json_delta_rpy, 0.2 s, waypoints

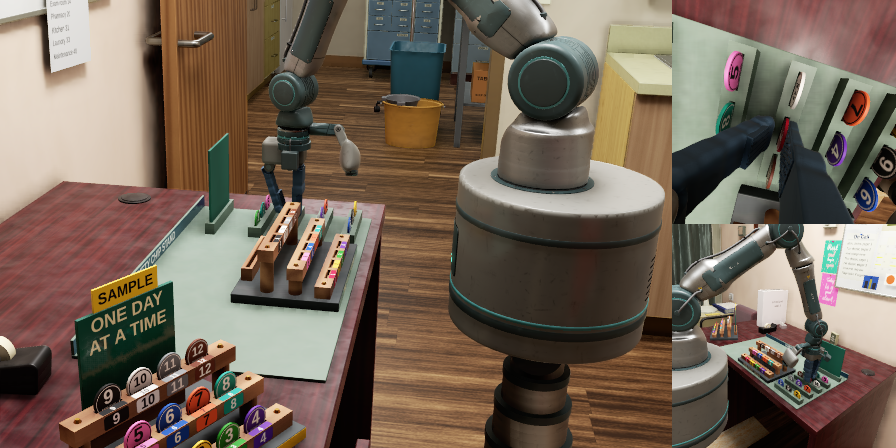R 520 -98 40, -1 0 -100, -99 -17 1, 13. Base. Camera -34 1436 616, 27 -90 -35, -95 -30 3

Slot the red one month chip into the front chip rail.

{"arm": {"position": {"x": 0.1, "y": 0.0, "z": 0.1}, "rotation": {"roll": 0.2, "pitch": -0.1, "yaw": 0.0}}, "base": {"forward": 0.1, "left": -0.2, "turn_left": 0.0}}
